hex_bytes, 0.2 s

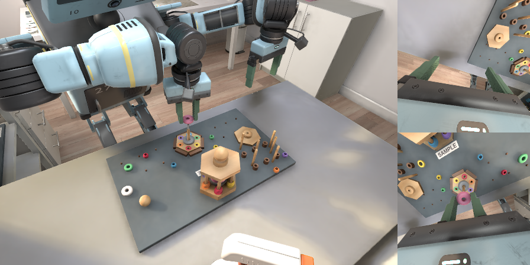R -28 403 465, -1 100 0, -95 -1 -31, 32. L 205 368 623, 0 100 1, -78 0 -62, 110. Base. Camera 531, 0 71 71, 100 -1 0

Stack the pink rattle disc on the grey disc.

7FA7FE8C680481A7FEC1A800800800800800800000800800800
